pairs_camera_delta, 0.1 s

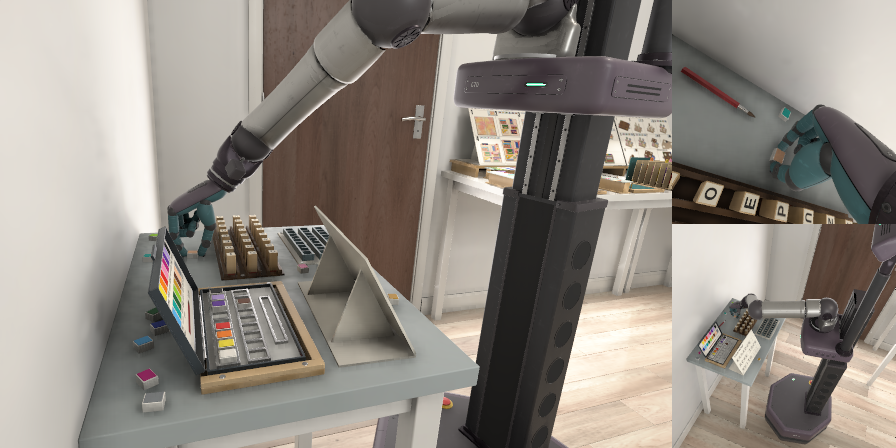R -273 48 802, -6 96 28, -98 0 -20, 8, tips 15 29 124, 15 61 125, 6 44 72, -10 40 64, -22 39 57. Base. Camera 300, 5 -96 -28

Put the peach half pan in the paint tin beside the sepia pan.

position x=+2 y=-10 z=-5 grip=-4 thumb thumb_x=+0 thumb_y=+3 thumb_z=-1 index index_x=+0 index_y=-2 index_z=-1 middle middle_x=+0 middle_y=+0 middle_z=+0 ring ring_x=+0 ring_y=+0 ring_z=+0 little little_x=+0 little_y=+0 little_z=+0 | base forward=+0 left=+0 turn_left=+0.0
